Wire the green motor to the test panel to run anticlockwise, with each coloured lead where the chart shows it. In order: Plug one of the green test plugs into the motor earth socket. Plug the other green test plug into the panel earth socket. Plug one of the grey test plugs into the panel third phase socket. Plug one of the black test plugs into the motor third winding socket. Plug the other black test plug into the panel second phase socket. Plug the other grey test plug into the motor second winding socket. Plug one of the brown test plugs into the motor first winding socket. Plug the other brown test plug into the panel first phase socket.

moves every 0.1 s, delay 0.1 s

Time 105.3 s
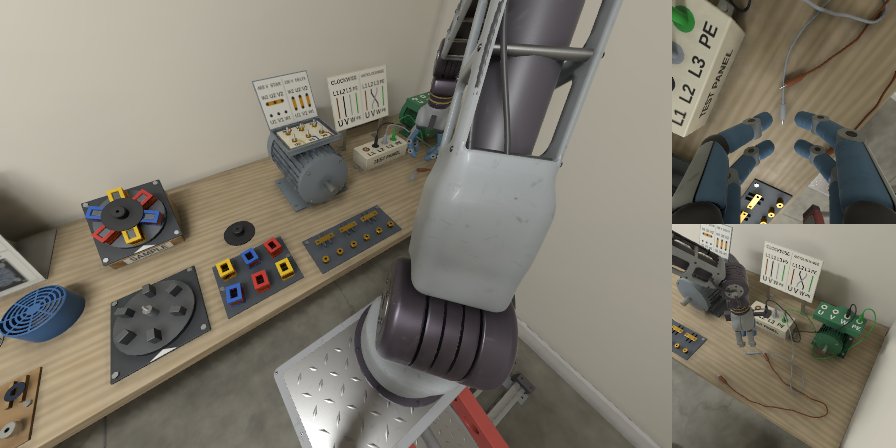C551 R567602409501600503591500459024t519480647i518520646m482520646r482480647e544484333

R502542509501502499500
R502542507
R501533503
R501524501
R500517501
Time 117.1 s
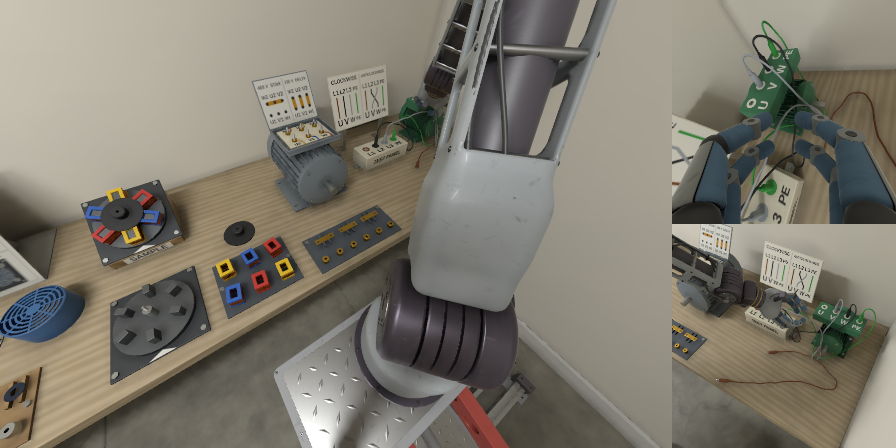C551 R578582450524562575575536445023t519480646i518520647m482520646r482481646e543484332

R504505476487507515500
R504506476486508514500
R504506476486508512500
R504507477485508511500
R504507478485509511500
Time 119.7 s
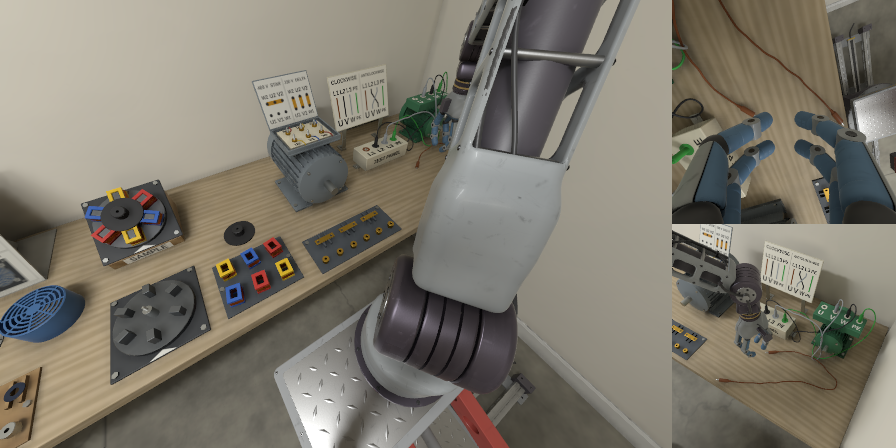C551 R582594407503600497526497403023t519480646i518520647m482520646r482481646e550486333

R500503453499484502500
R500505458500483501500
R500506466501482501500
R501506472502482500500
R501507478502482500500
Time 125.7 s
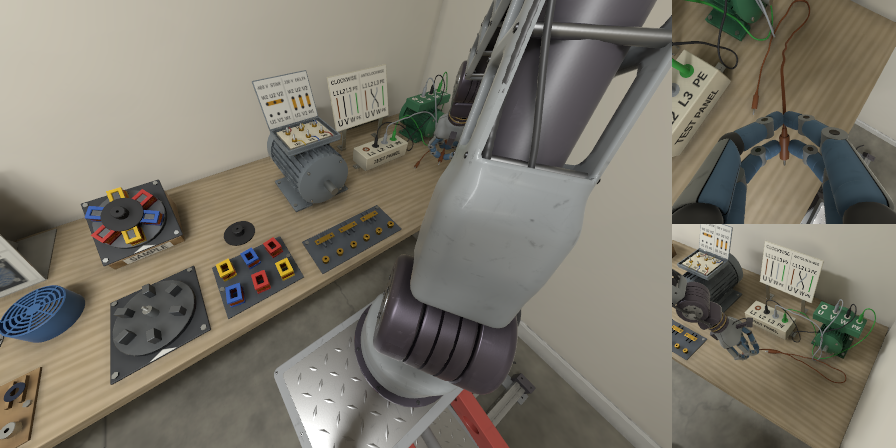C551 R581596408520587544591500459000t519493648i518506648m482512647r482488646e544475317

R494476549517493493500t500510495i500486493m500488495r500512495
R495478549517492494500t500511494i500484492m500487494r500513494
R495479550518492494500t500512494i500483492m500485494r500514494
R495480550518493494500t500513494i500482491m500485493r500515493
R495482549518493495500
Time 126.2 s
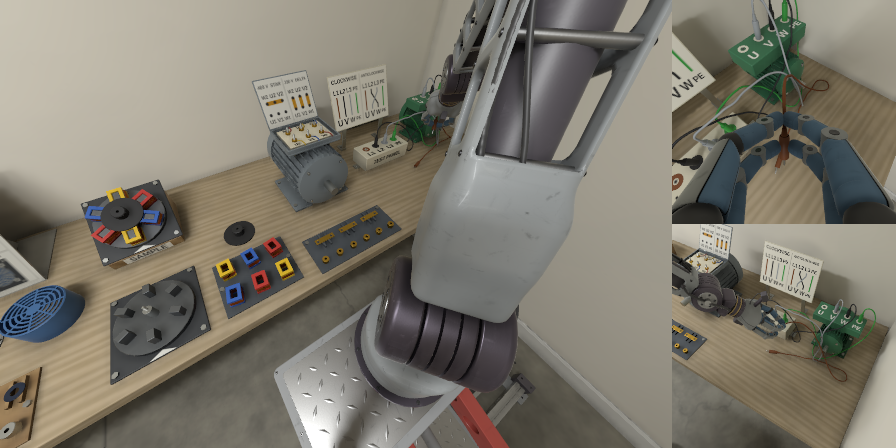C551 R579583434521568571596500471000t519493647i518506647m482511646r482489646e543477322

R495484548518492495500t500509496i500487494m500490496r500510496
R495486547518492496500t500508497i500489495m500492497r500508497
R496488545518492497500
R496489542518492497500
R497491539518492497500t500509496i500487494m500490496r500510496
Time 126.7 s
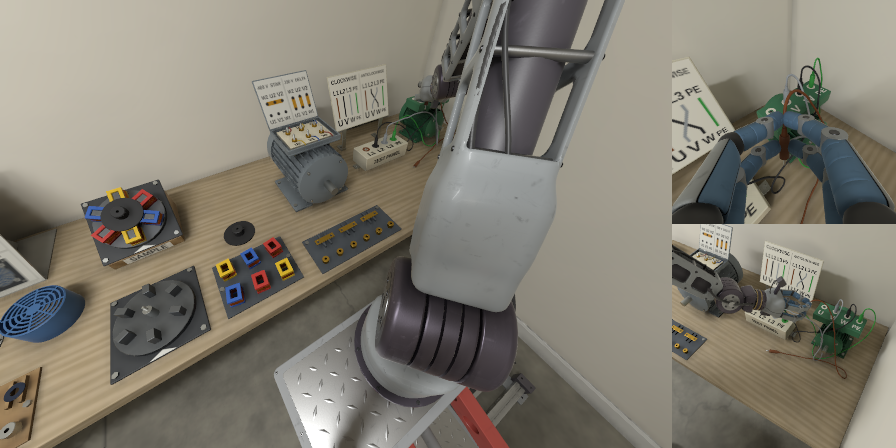C551 R576574459514541590599500484000t519493648i518506647m482511647r482489646e545485333

R497494535518492498500t500510495i500486493m500489495r500511495
R499496532518491498500t500511495i500485493m500487495r500512495
R499498527518491499500
R499500522518491499500t500508497i500489495m500492497r500508497
R499502514515492500500t500508496m500491496r500509496
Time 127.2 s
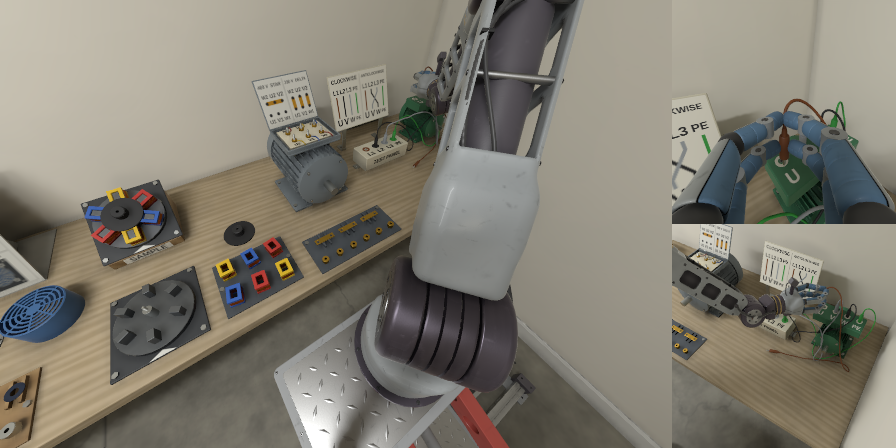C551 R574571475501511599600499499000t519494647i518506647m482511647r482489646e551498346

R500504508511493500500t500509496i500487494m500490496r500510496
R500503504507496500500t500510495i500485493m500488495r500512495
R500504502504498500500i500486493
R500501501i500487494m500489496r500510496
Rt500508497i500489495m500491497r500508497
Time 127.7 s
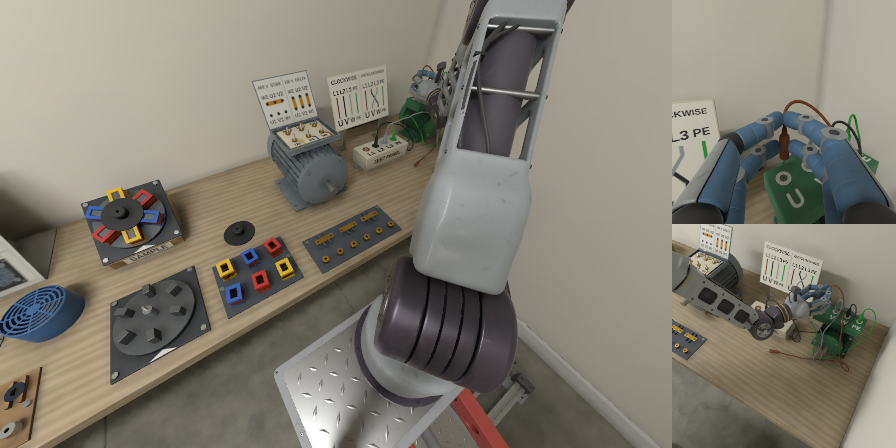C551 R574572479493497600600498507000t519493647i518506647m482511647r482489646e555508353

Rt500509496m500491496r500509496
Ri500487494m500489496r500511496
Rt500511495i500485493m500488495r500512495
Ri500484492m500487494r500513494
Rt500512494i500483492m500485494r500514494
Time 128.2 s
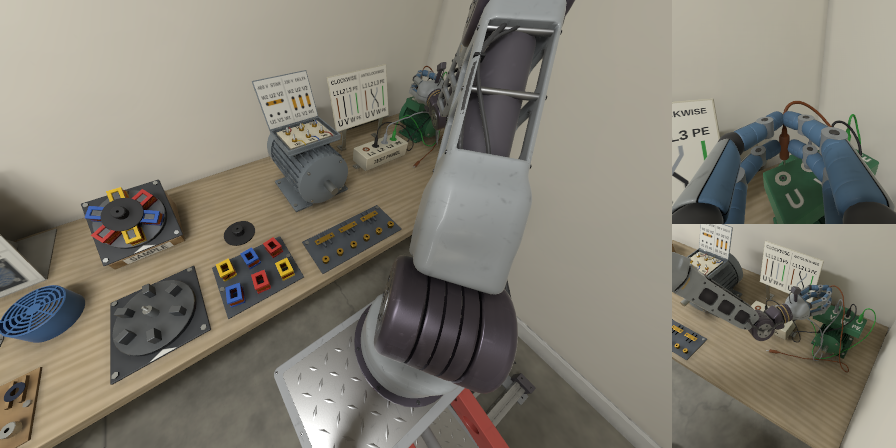C551 R574572479493497600600498507000t519493647i518506647m482511647r482489646e555508353

Rm500486494
R500501500t500508496i500489495m500492497r500508497
R499504499499500500500
R498508499498500499500
R498510499
R499510500
R500508500
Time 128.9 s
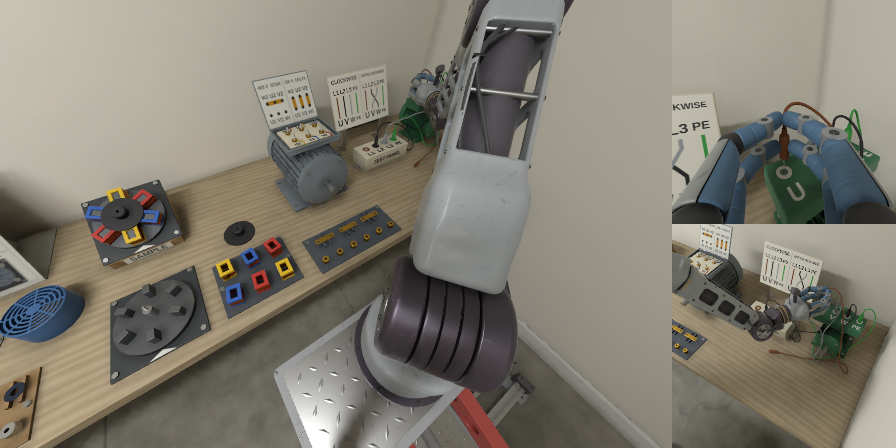C551 R574575478493498600600497507000t519493647i518506647m482511647r482488646e555509353

R500507500
R500507500
R500507500
R500505500
hold
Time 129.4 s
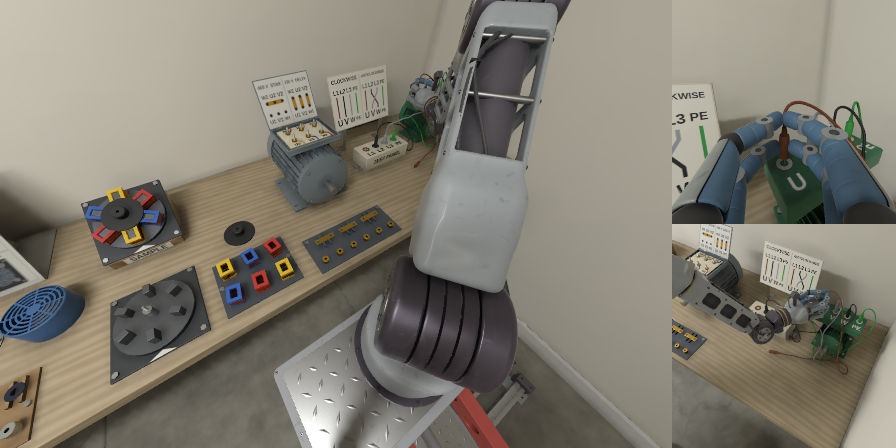C551 R574578478493498600600497507000t519493647i518506647m482511647r482489646e556511355

R500504500
hold
hold
R500506500
R500509499
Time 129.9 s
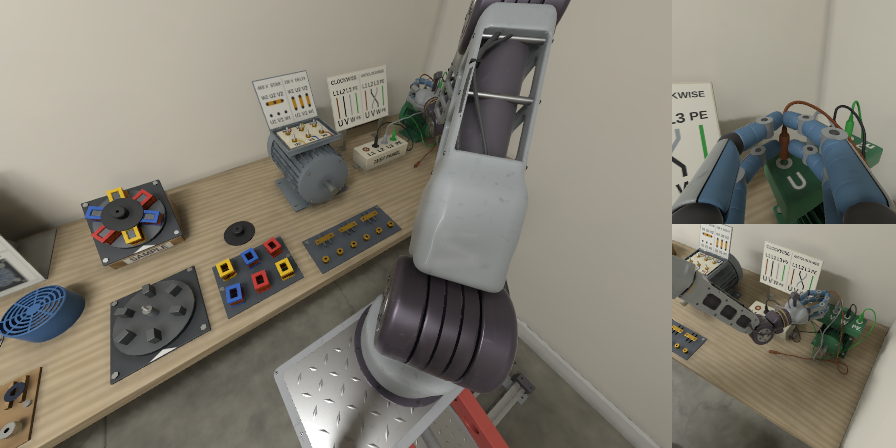C551 R574578478493498600600497507000t519493647i518506647m482511647r482488646e556511355

R500512499
R500512499
R500513500
R500513501
R499513502
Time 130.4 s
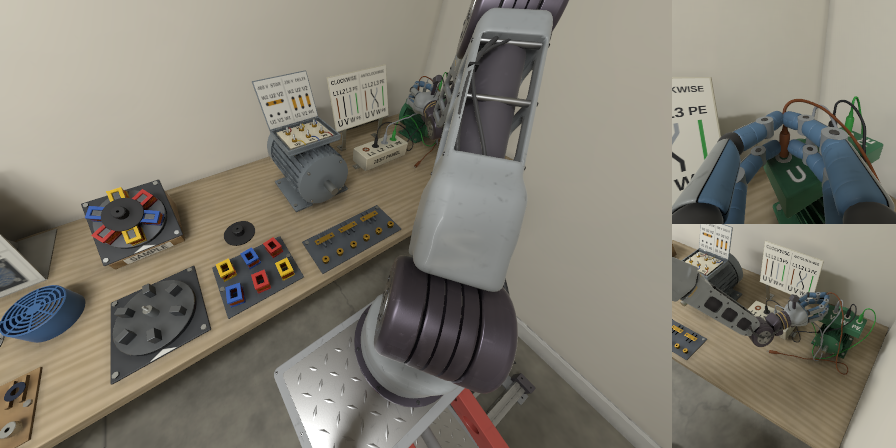C551 R574581478493497600600497507000t519494647i518506647m482511647r482489646e556513356

R499514502
R499514501
R499512501
hold
hold
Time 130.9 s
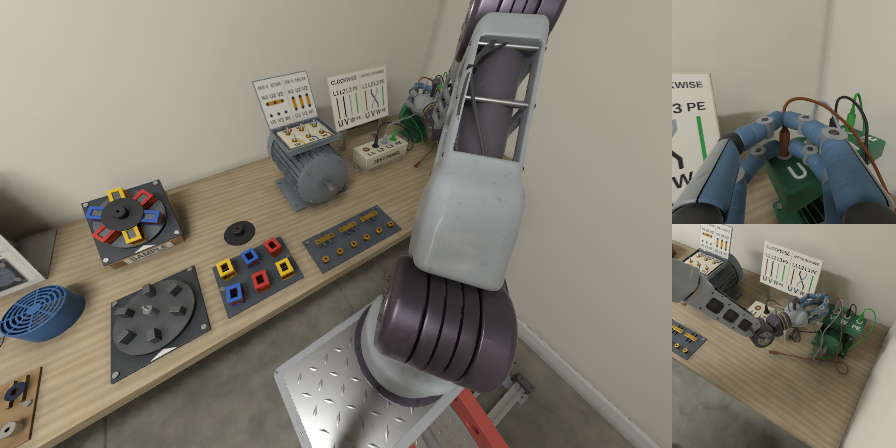C551 R574582479493497600600497507000t519494647i518506647m482511646r482489646e556514357

hold
R500507501
R500503501
R500500501
R499498501t499507497
Rt499502498i500495497m500495498r500504498
Rt499493500i500506499m500503500r500497500
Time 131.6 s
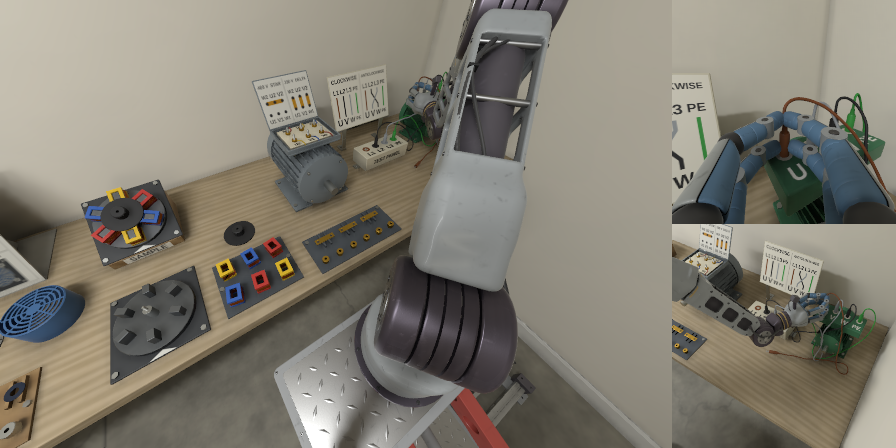C551 R574581478493498600600497507000t519494647i518505647m482511647r482489646e556513356

R500499501t499488500i500513500m500507500r500492501
R500499501t500488500i500514500m500508500r500492501
Ri500511500
Ri500505500m500503500
Ri500501500
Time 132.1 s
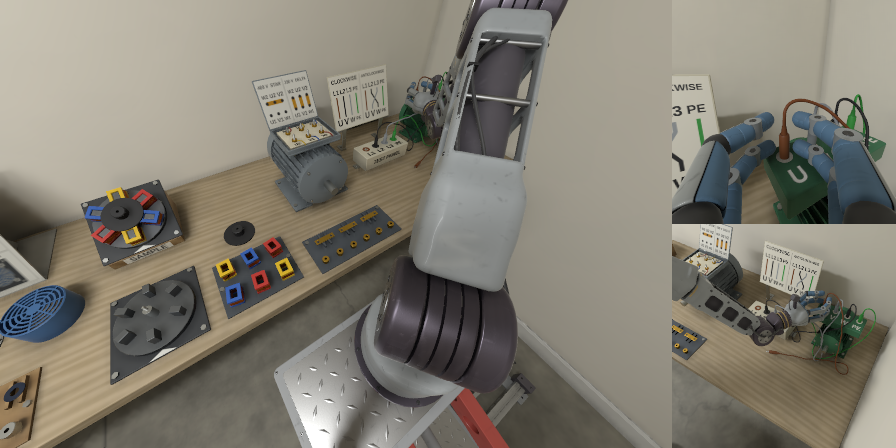C551 R574581479493498600600497507021t518481647i518519647m482519646r482481647e556513356

hold
R500501499
R500501497
R500500493498500500500
R501500489496501501500
R501500484492503502500
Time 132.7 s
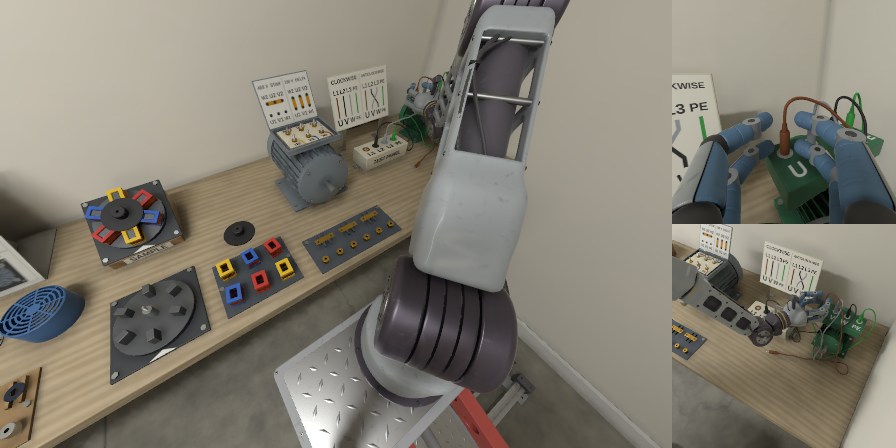C551 R574581477493500600600497507023t519480646i518520647m482520646r482480647e556512355

R501501481488505502500
R500499478485507502500
R500502476482508502500
R499503474481508503500
R500504474481509503500
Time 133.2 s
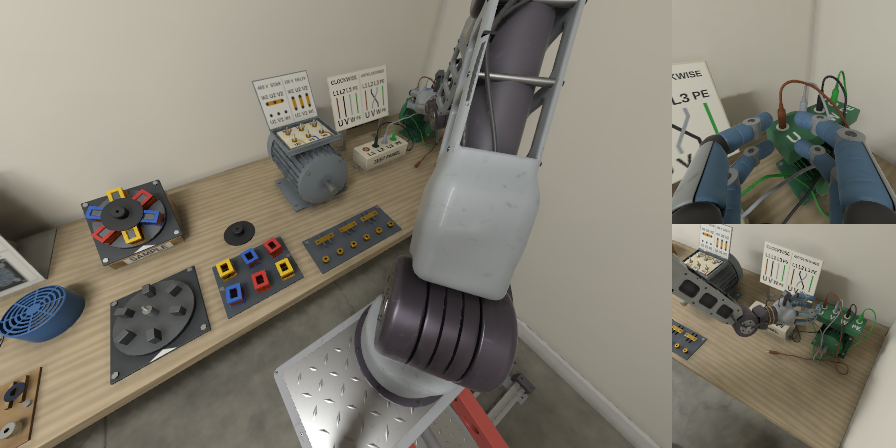C551 R574583466503524597600502497023t519480646i518520647m482520646r482480647e552499347

R500505475481509503500
R499505476481509503500
R499506476482508504500
R499507477482508504500
R500508478481509504500
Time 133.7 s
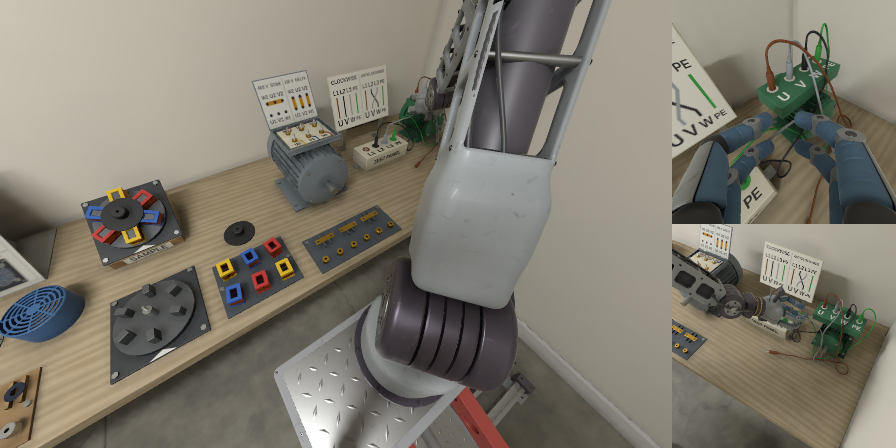C551 R574586453514553583598505481023t519480646i518520647m482520646r482480647e546488336

R499508479481509505500
R500509480482509505500
R501509480482508506500
R500510481482508506500
R499509482482508506500
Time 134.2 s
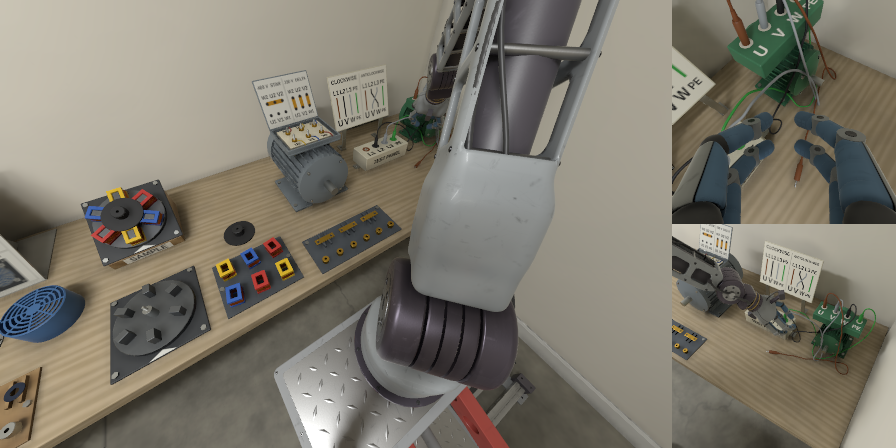C551 R574591442519578560593505464023t519480646i518520647m482520646r482480647e543484333

R500510483482508506500
R500510484482509507500
R500510485483509508500
R500509487483508508500
R501509488483508509500
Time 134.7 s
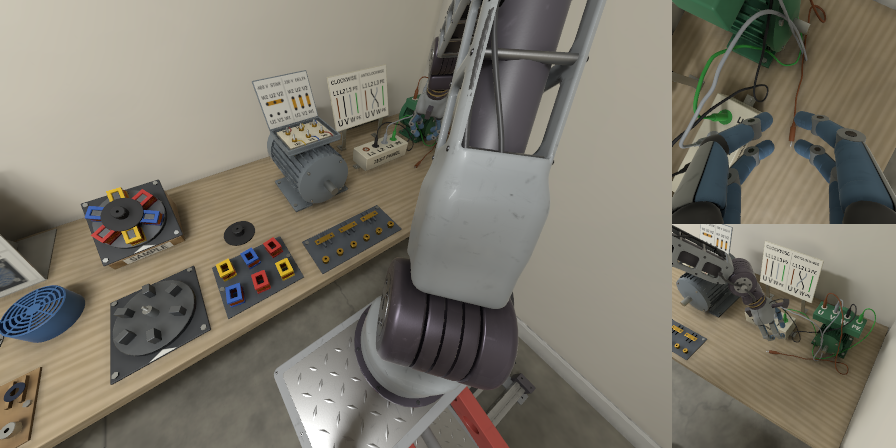C551 R574597432514594530586503450023t519480646i518520647m482520646r482480647e543487336

R501508490483507509500
R501506493486506507500
R500504497489505506500
R500502499493503504500
R500501500496502502500
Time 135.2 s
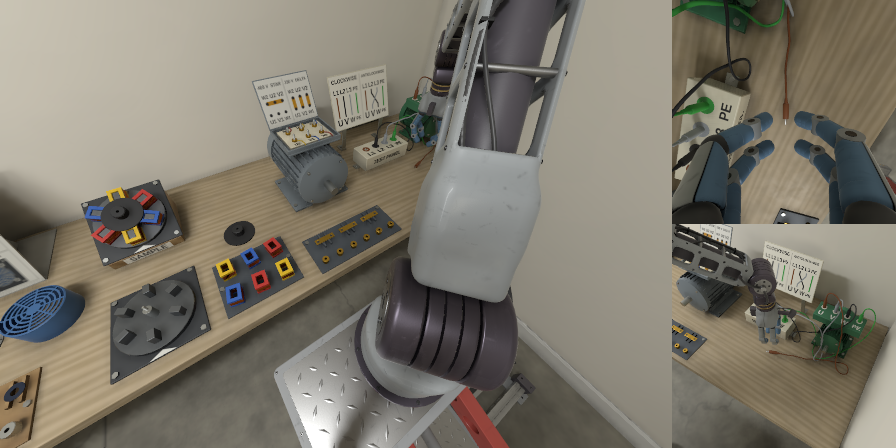C551 R574600428504600506580500440023t519480646i518520647m482520646r482480647e547494343

R500500499
hold
hold
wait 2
R503509503500500501500
R506519506
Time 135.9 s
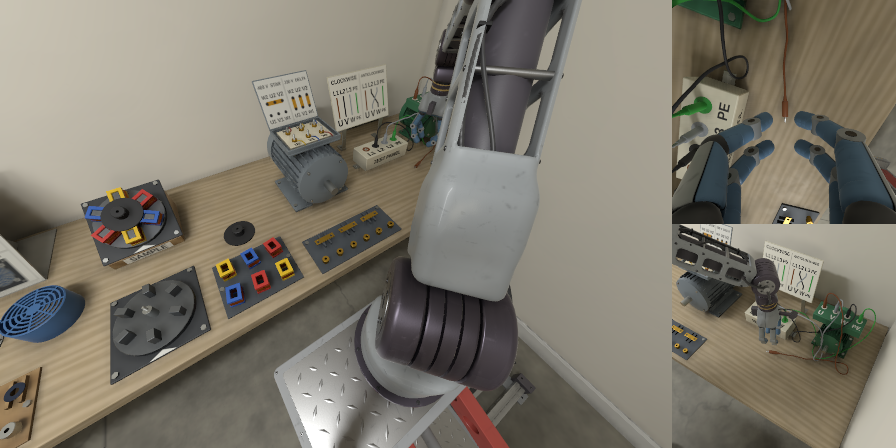C551 R574600428503600504579500439023t519480646i518520647m482520646r482480647e548496345

R508534508500501500500
R508542508500502500500
R506541506
R503533503500501500500
R501523501
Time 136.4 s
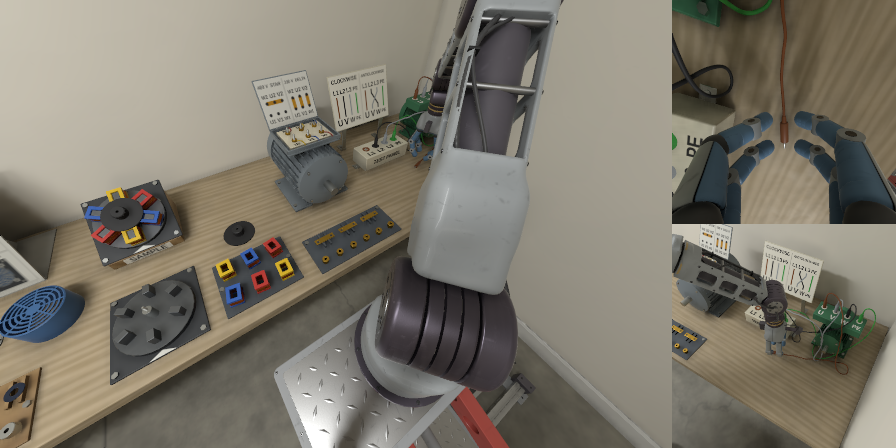C551 R578618431502600503578500438023t519480646i518520647m482520646r482480647e551505352

R500518501
R500512500
R500509500t500501500i500498500m500499500r500503500
R500504500t500505500i500495500m500495500r500506500
R500504500i500495500r500505500
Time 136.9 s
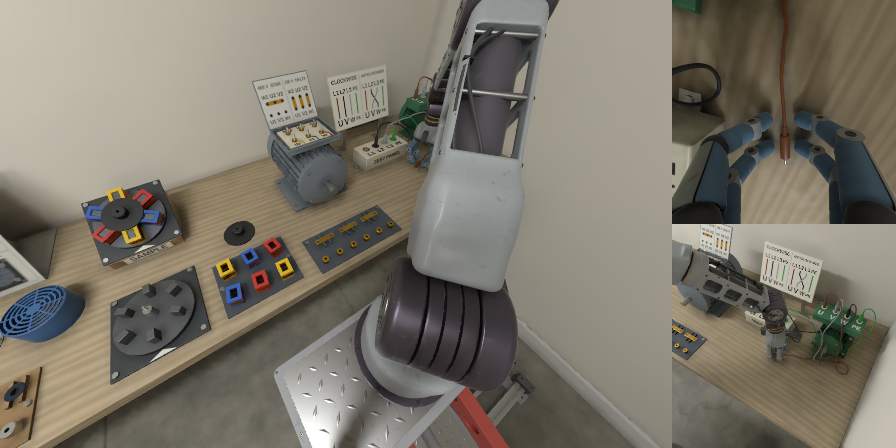C551 R578625432502600503578500437021t519481646i518519647m482519646r482481647e552510355

Rt500505500i500495500m500495500r500505500
R501505499t500505500i500495500m500495500r500506500
Rt500504500i500495500m500495500
R501506499t500504500i500495500m500495500r500505500
R500507499t500504500i500495500m500495500r500505500
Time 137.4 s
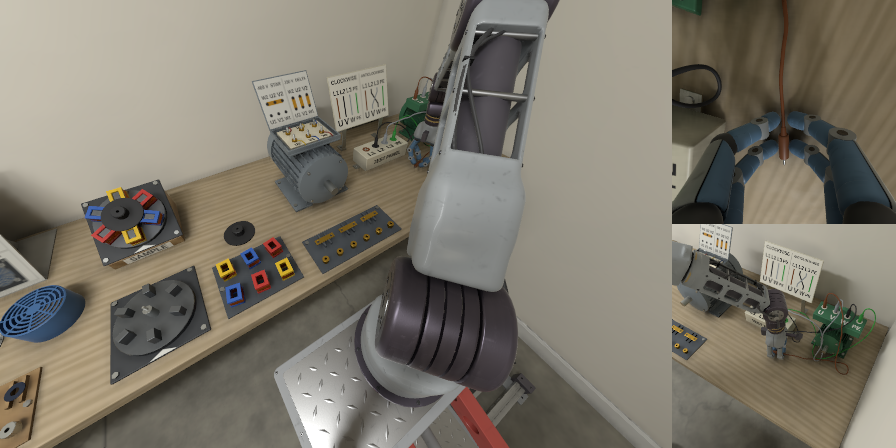C551 R578625432502600503578501437006t519489646i518511647m482513646r482485647e552510355

R500508499t500504500i500495500m500498500r500505500
Rt500505500i500495500m500501500r500501500
R500509499t500505500i500494500
Rt500506500i500493499
Rt500502499i500497499m500499500
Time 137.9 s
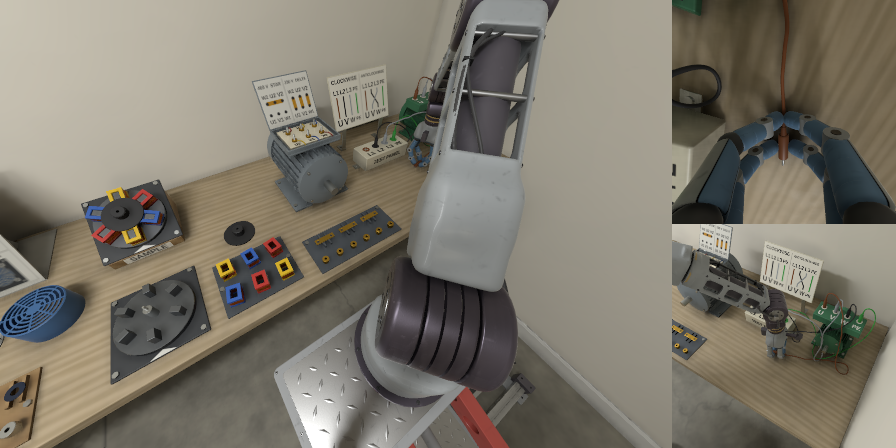C551 R578625432502600503578501437000t519493648i518507648m482512646r482485647e552510355

Rt500507497i500491496m500493498r500508498
Rt500511495i500485493m500487495r500513495
R500508499t500513494i500481491m500484494r500516494
R499502498500500500500
R497495498501499500500m500485494
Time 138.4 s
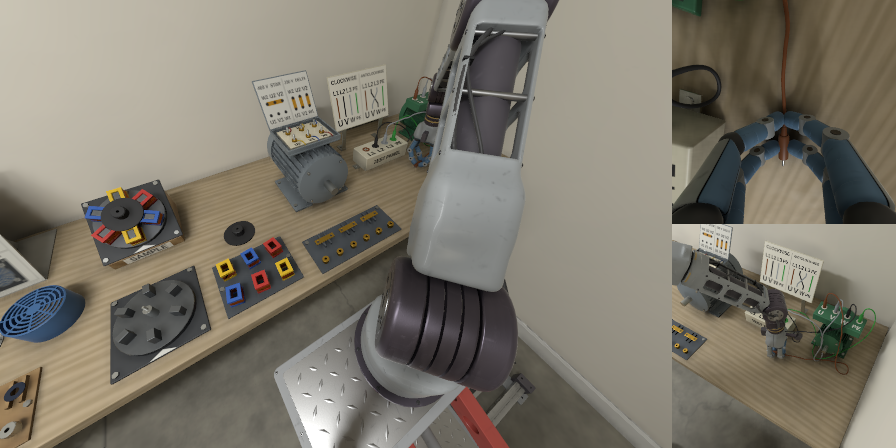C551 R578625432502600504578500437000t518494647i518507647m482511646r482487646e552510355

R492485497504498499500
R487476497508496497500
R481473495512494495500
R476474495515492495500
R472476494516490495500
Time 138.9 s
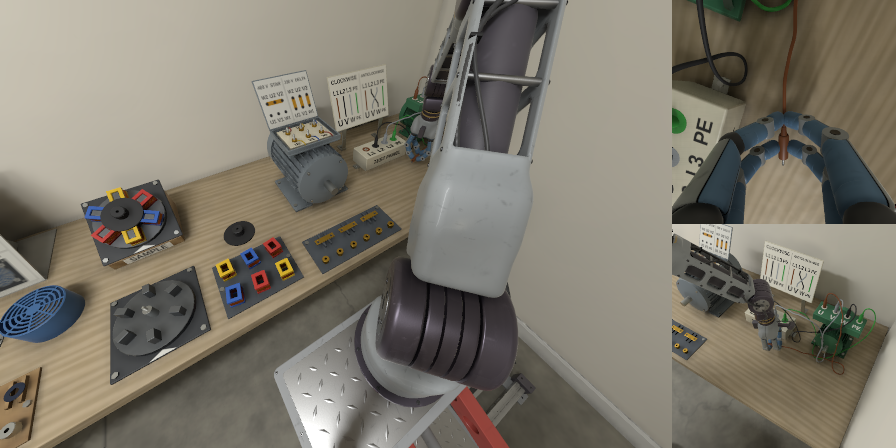C551 R572616431506598517582504443000t519494647i518506647m482510646r482487646e548500348

R472480494516490495500
R471482495516490495500
R472484495516490495500
R472486496516490495500
R472488496517490495500
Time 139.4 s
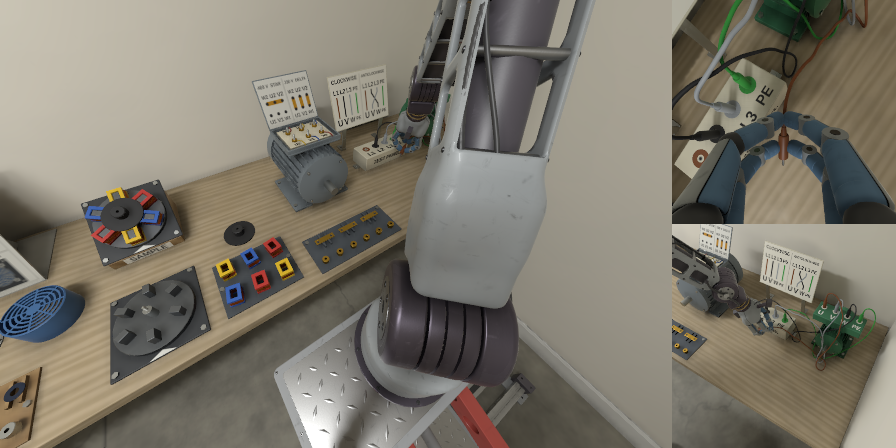C551 R557606429510589545592510461000t519494647i518506647m482510646r482487646e539485335

R472489497517490496500
R474489497517491496500
R474491498517491496500
R475492498517491496500
R476493499517491496500
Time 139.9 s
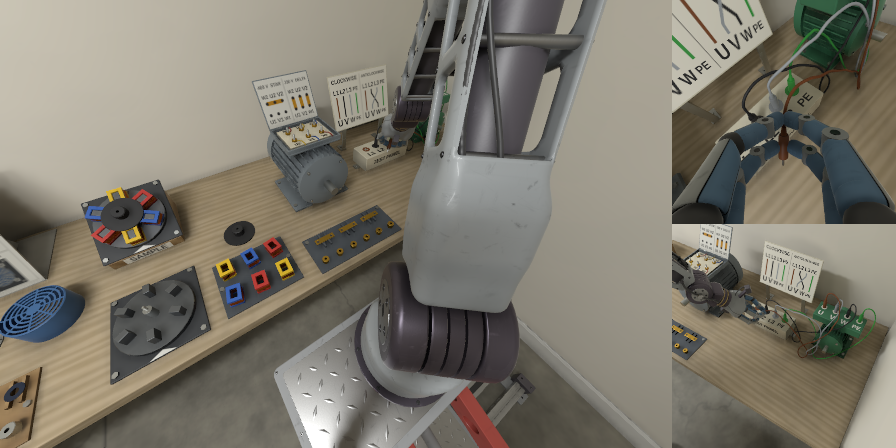C551 R543600428507570571597511480000t519494647i518506647m482510646r482487646e533480328

R477493500518491496500
R479495501518492496500
R480497502518492496500
R483498502518493497500
R485498503519494497500
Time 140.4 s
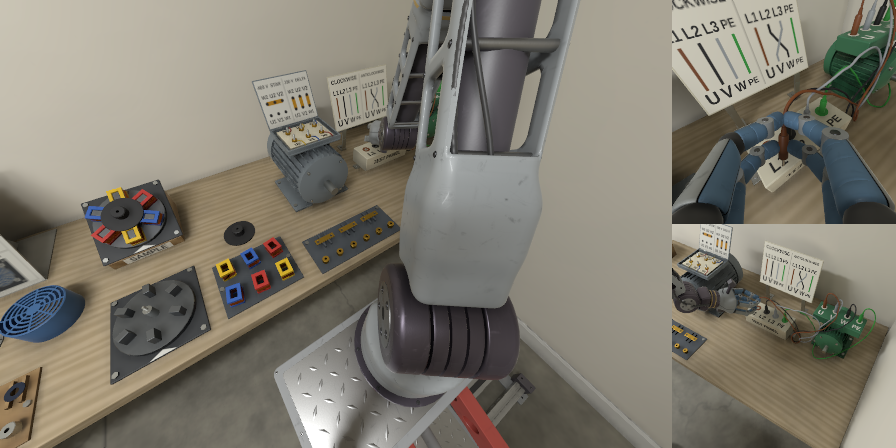C551 R532596429499545589600507497000t518494647i518506647m482510646r482487646e530482331

R487499504520495497500
R488501504520495497500
R491503505520496497500
R494504505519497498500
R497504504517498498500
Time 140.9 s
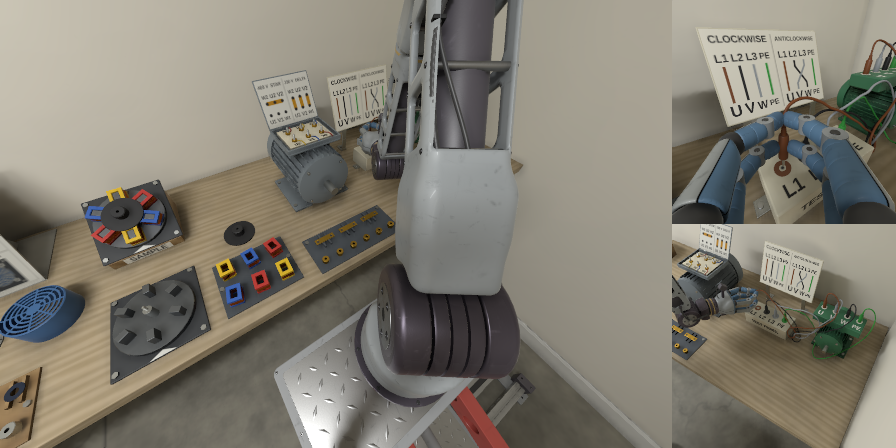C551 R526596431493513599600501507000t518494647i518506647m482510646r482487646e529493345

R499503503513499499500
R500503502508499499500
R500503501505500499500
hold
R499501500501500500500
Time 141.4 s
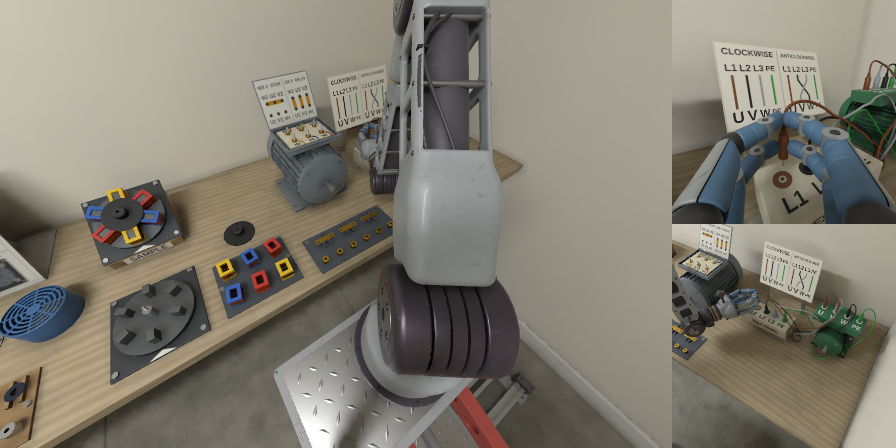C551 R525597432492497600600497508000t518494647i518506647m482510646r482487646e529505355

hold
hold
hold
R500506500501500499500
R499511500501500498500
R499513500
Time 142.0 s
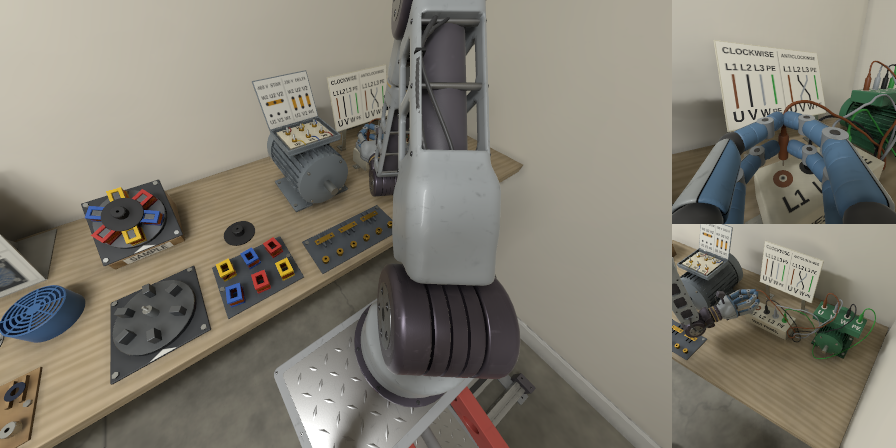C551 R525598432491496600600497508000t518494647i518506647m482510646r482487646e529506356

R500509500
R500509500
R500507500
R500507500
R500507500
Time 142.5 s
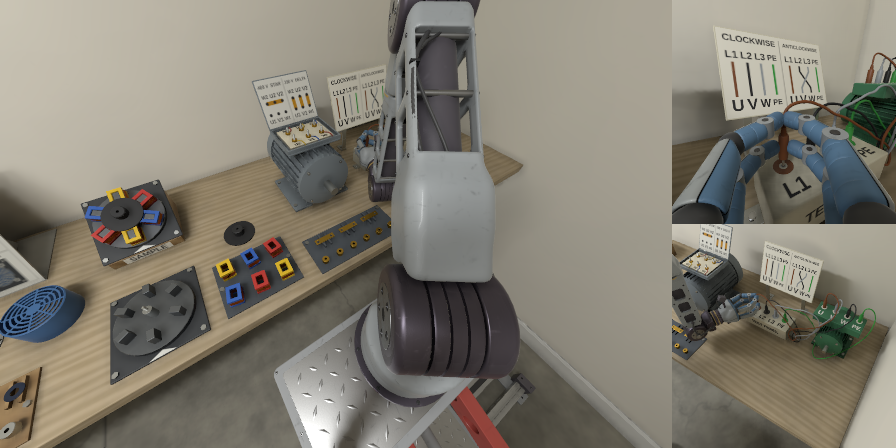C551 R525603432491496600600496508000t518494647i518506647m482510646r482487646e529511360

hold
hold
hold
R500505499t500519489i500473484m500476487r500525487
R500508499t500528482i500462473m500464477r500536477
R500510499t500529480i500460470m500462474r500538475
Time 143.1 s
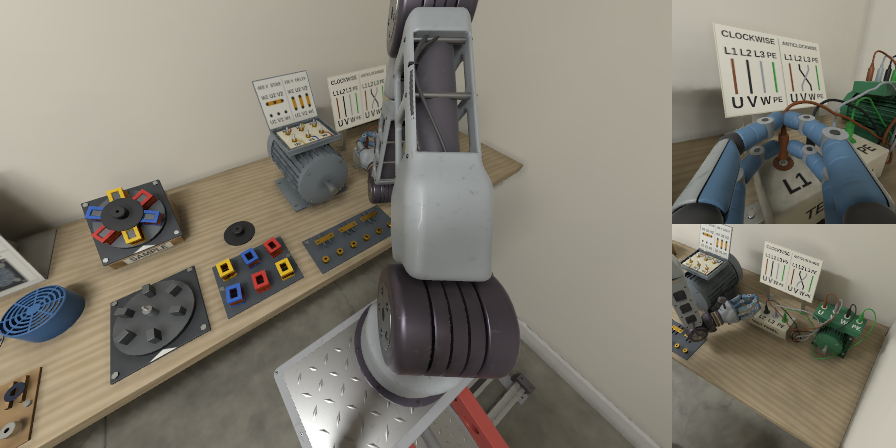C551 R525604432491495600600496508000t518494647i518506647m482510646r482488646e529513361

R500510499
R500510500
R500510500
R500509500
R500510501t500528482m500463475
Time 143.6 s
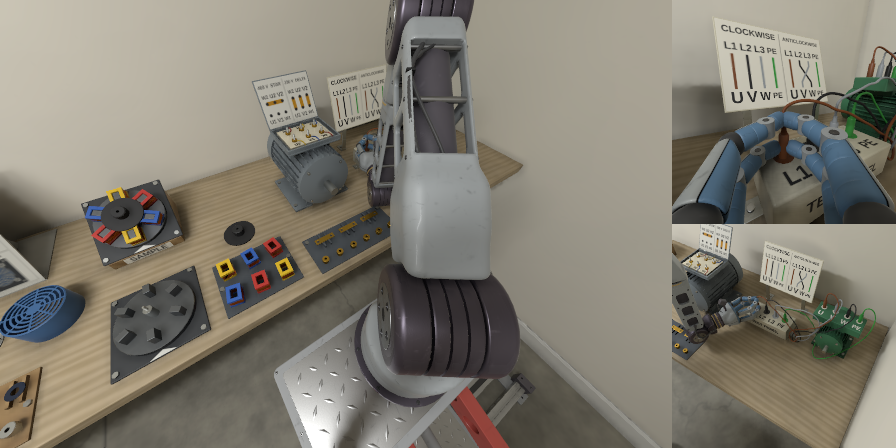C551 R525607432491494599600496508000t519496646i518505646m482509646r482489646e529516363

R500511501
R500512501
hold
hold
R500512501
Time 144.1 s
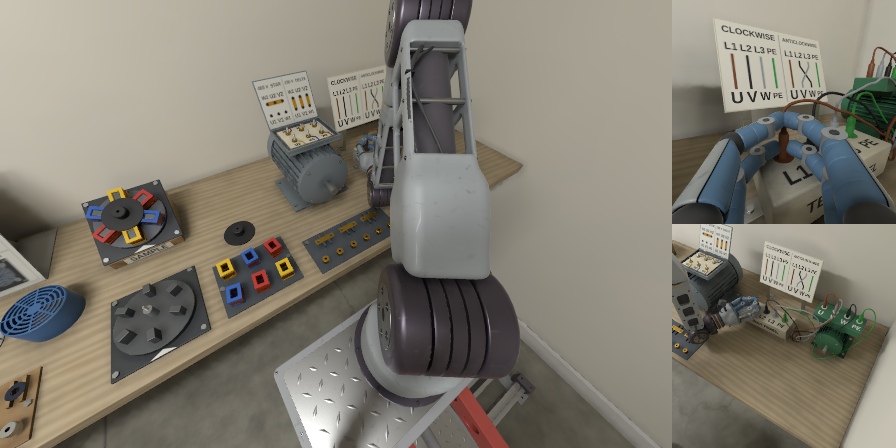C551 R525607432491493599600496508000t519496646i518505646m482509646r482488646e529517364

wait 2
R500508501
R500503501
R500500501
R500498501t499527482i500462472m500464475r500537476
Rt499518489i500473482m500474484r500527485
Rt500498497i500497495m500495496r500506496
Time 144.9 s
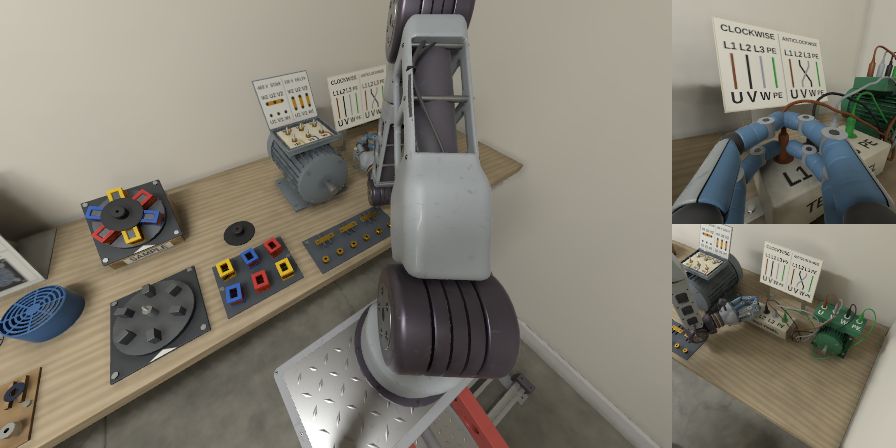C551 R525606432491495600600496508000t519496646i518505646m482509646r482489646e529515362

R500499501t500483500i500516500m500512501r500491501
Rt500482501i500520501m500514501r500489501
Ri500519502m500515501r500488501
Rt500495501i500508501m500507501r500494501
Rt500499500m500502500
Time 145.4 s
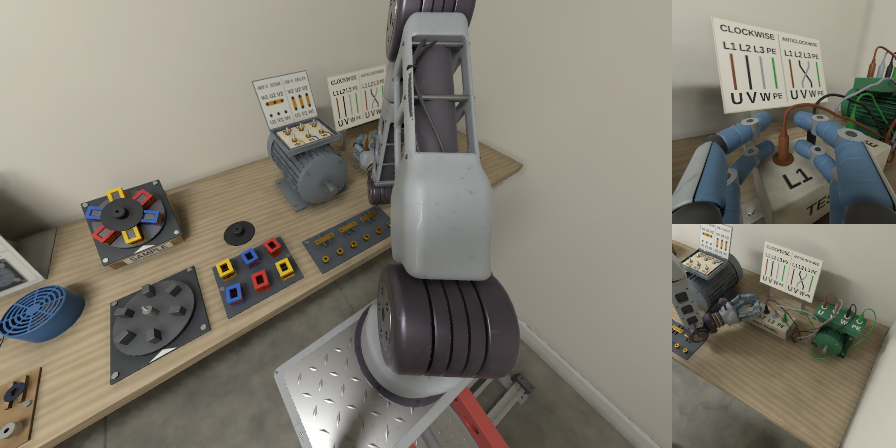C551 R525606432491496600600496508028t519478647i518522646m482522646r482478647e529514362

Ri500499500m500499500r500501500
R499501499
R499501497
R500501493
R502499488
R502497479
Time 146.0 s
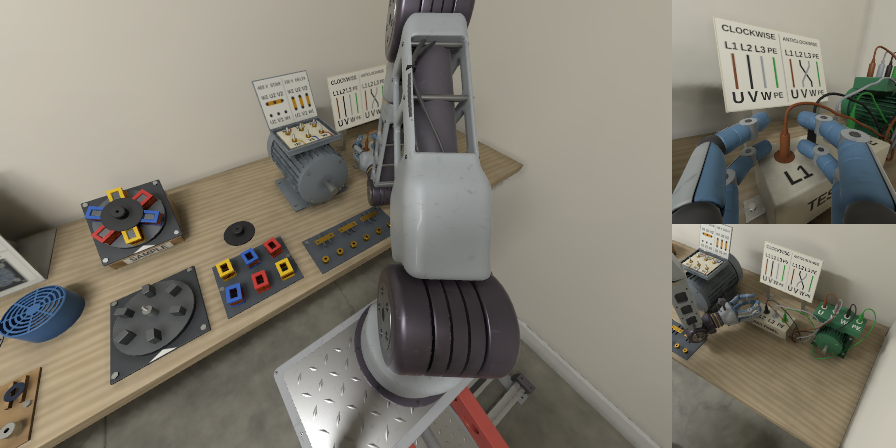C551 R525606431491496600600496508030t519477647i518523646m482524646r482477647e529515362

R503494471
R503488464
R504480462
R503471464
R502467470
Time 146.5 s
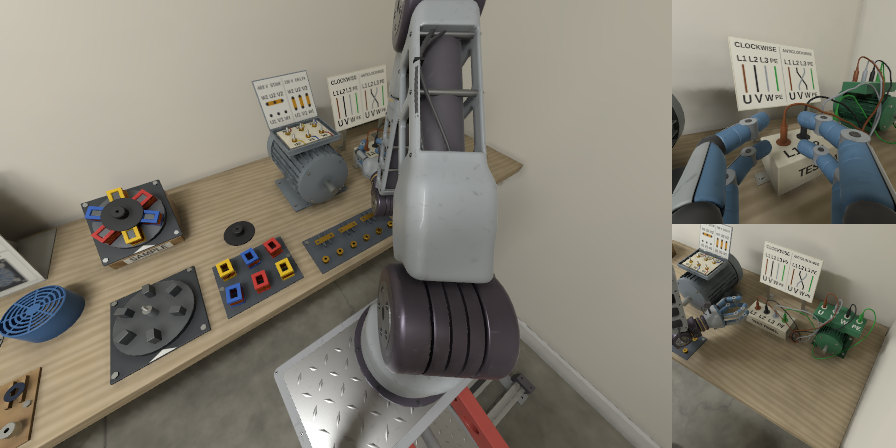C551 R526601416491496600600496508030t519477647i518523646m482524646r482477647e531509359

R502469479
R501482490
hold
hold
hold
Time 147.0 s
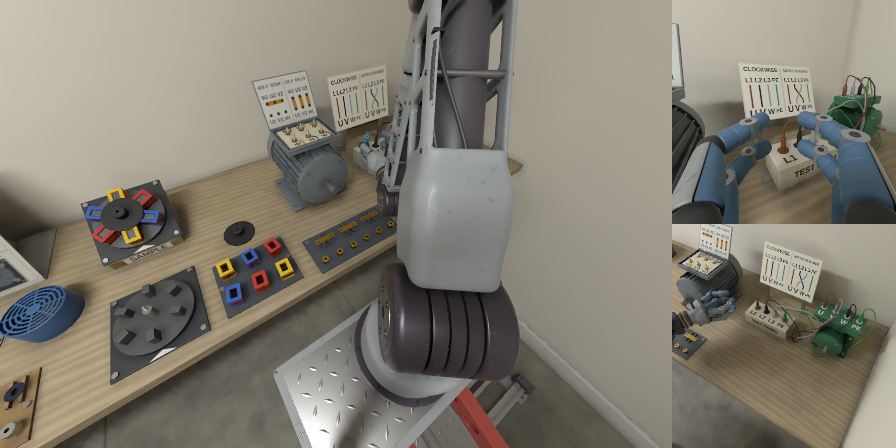C551 R527590406491496600600496508030t519477647i518523646m482524646r482477647e532498350

hold
hold
hold
hold
hold
